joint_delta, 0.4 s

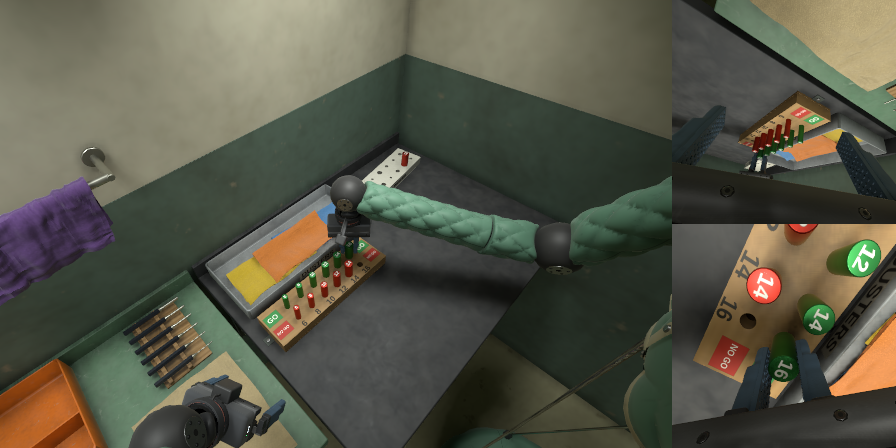R joints 23 8 -32 88 19 -102 78, 740 -36 70, 0 1 -100, 71 71 0, 24. L joints 50 80 -86 117 92 -32 -42, 568 395 186, 23 -53 -82, 92 40 0, 110. Torso joints 938. Base. Camera 291 411 854, 51 -45 -73, -70 -71 -4

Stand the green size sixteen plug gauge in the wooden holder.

R500499499495499503499522 L500500500500500500500500 B500500500
